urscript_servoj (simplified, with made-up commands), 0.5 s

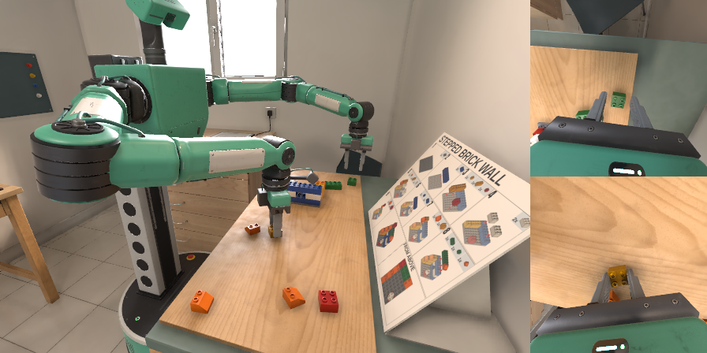R joints 81 51 -94 109 -99 82 31, 544 -244 29, 0 0 -100, 48 -88 0, 31. L joints 92 25 -103 65 97 -80 -58, 742 190 73, 0 -1 -100, 99 -12 0, 44. Torso joints 629. Base. Camera 690 -795 406, -28 89 -37, 96 30 -1
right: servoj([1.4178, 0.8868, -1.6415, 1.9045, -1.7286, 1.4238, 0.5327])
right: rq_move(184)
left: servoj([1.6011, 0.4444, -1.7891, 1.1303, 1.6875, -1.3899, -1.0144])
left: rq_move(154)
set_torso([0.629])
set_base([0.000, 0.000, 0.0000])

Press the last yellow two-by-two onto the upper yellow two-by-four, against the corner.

right: servoj([1.4960, 0.6823, -1.5929, 1.8080, -1.6491, 1.5131, 0.2399])
right: rq_move(254)
set_base([0.000, 0.000, 0.0001])
